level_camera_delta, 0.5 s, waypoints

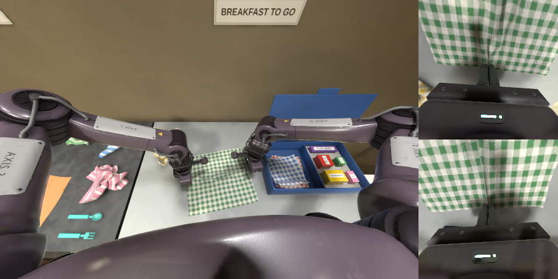R 188 648 292, 0 100 0, -18 0 98, 2. L -101 646 235, 1 100 0, 19 0 -98, 2. Base. Head -8 54. Camera 669, 0 81 58, 100 0 0

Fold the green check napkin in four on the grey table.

R500444500500499499503 L500446499500499500498 B500500500
